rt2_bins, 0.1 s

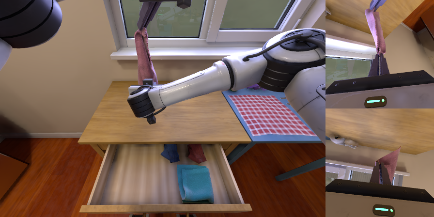R 605 45 988, 92 -3 -39, 2 100 -3, 5. L 644 72 1213, 57 48 -66, -64 77 1, 5. Base. Head 0 45. Camera 152 0 1286, 71 0 -71, 0 -100 0

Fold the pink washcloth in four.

0 128 130 127 130 126 127 255 129 128 128 127 127 130 243 128 128 128 128 128
